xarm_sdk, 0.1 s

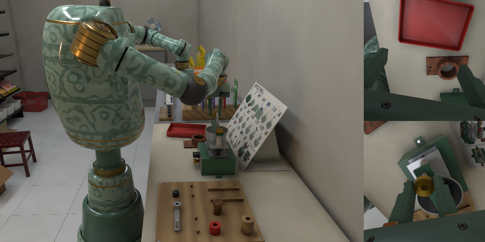R 429 54 1031, 0 0 -100, 97 -26 0, 27. L 308 332 1040, 0 0 -100, 97 -26 0, 98. Base. Camera 242 -1132 1431, 4 94 -34, 100 -4 0
right.set_servo_cartesian([429.0, 54.2, 1030.7, -179.9, 0.1, 75.0])
right.set_gripper_position(205)
left.set_servo_cartesian([307.8, 332.3, 1040.3, 180.0, -0.1, 75.2])
left.set_gripper_position(759)
base.move(0.0, 0.0, 0.0)

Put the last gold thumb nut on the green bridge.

right.set_servo_cartesian([429.4, 54.2, 1030.2, -179.9, 0.1, 74.9])
right.set_gripper_position(1)
left.set_servo_cartesian([307.6, 332.2, 1040.4, 180.0, -0.1, 75.2])
